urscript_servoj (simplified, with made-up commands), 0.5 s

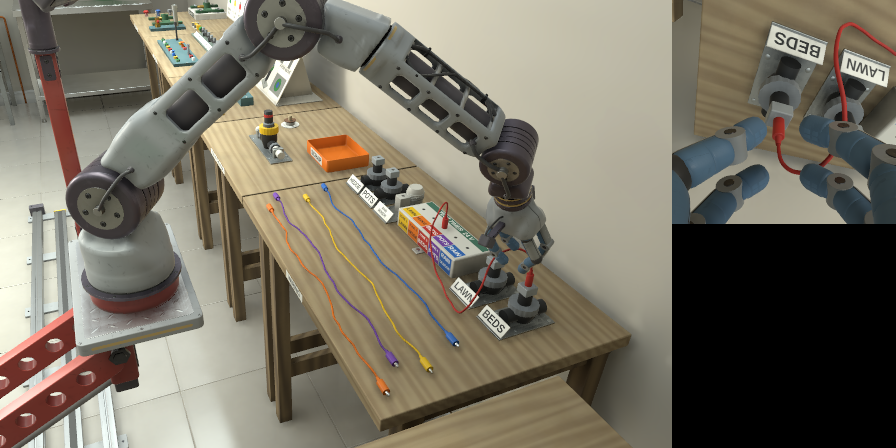R joints 30 40 86 27 42 -160, 902 -284 1024, 38 13 -91, -36 93 -1, 21, tips 18 -18 146, 18 18 147, -18 18 146, -18 -19 146. Torso joints 455. Base. Camera 240 -952 1602, 35 78 -51, 92 -40 2
servoj([0.5270, 0.6901, 1.4937, 0.4785, 0.7364, -2.7934])
rq_move(213)
set_thumb([0.018, -0.018, 0.146])
set_index([0.018, 0.018, 0.147])
set_middle([-0.018, 0.018, 0.146])
set_ring([-0.018, -0.019, 0.146])
set_torso([0.455])
set_base([0.000, 0.000, 0.0000])

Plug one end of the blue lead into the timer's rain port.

servoj([0.4315, 0.7346, 1.2711, -0.0493, 1.1499, -2.7084])
rq_move(199)
set_thumb([0.018, -0.022, 0.146])
set_index([0.018, 0.022, 0.147])
set_middle([-0.018, 0.022, 0.146])
set_ring([-0.018, -0.022, 0.146])
set_base([0.000, 0.000, -0.0001])
